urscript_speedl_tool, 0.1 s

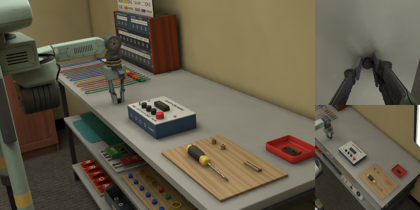R -216 555 1653, 0 100 0, -89 0 -45, 23. Base. Camera 576, -3 34 94, 100 8 0

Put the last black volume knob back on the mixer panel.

speedl(in_tool([0.000, 0.000, 0.000, 0.00, 0.00, 0.00]), a=5)
rq_move(234)
set_base([0.000, 0.000, 0.00])
